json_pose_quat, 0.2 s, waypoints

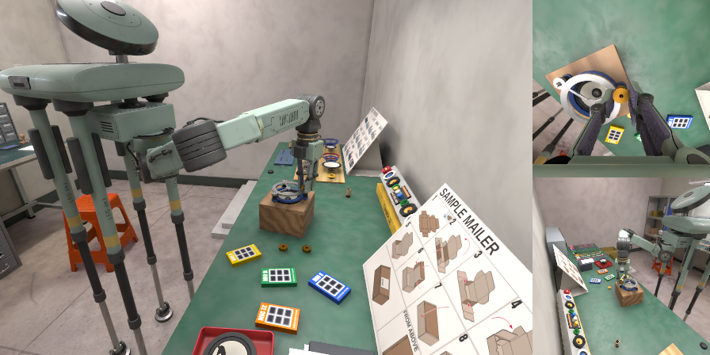R 646 217 159, 0 -1 -100, 97 -25 0, 24. Base. Camera 947 -542 533, -47 79 -40, 87 50 -2
{"arm": {"position": [0.646, 0.217, 0.159], "rotation": [0.002, 0.791, 0.612, -0.004], "gripper": 0.024}, "base": [0.000, 0.000, 0.000]}

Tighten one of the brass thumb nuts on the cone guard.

{"arm": {"position": [0.647, 0.220, 0.159], "rotation": [0.002, 0.976, 0.217, 0.000], "gripper": 0.019}}
